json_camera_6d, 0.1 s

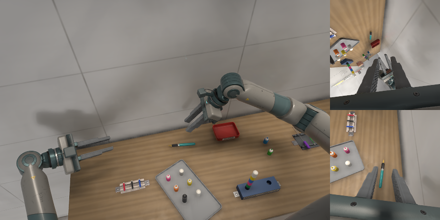R 99 61 958, -49 55 67, -6 -79 61, 36. L -215 128 877, 84 -18 50, -34 -91 24, 30. Base. Camera 928, -4 -66 -75
{"right": {"position": [0.099, 0.061, 0.958], "rotation": [-0.867, -0.261, -0.424, -0.059, -0.792, 0.608], "gripper": 0.036}, "left": {"position": [-0.215, 0.128, 0.877], "rotation": [-0.416, 0.372, 0.830, -0.339, -0.910, 0.238], "gripper": 0.030}, "base": [0.000, 0.000, 0.000]}

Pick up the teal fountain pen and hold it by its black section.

{"right": {"position": [0.089, 0.100, 1.010], "rotation": [-0.912, -0.214, -0.349, -0.070, -0.758, 0.649], "gripper": 0.036}, "left": {"position": [-0.210, 0.129, 0.909], "rotation": [-0.431, 0.298, 0.851, -0.190, -0.953, 0.238], "gripper": 0.030}, "base": [0.000, 0.000, 0.000]}
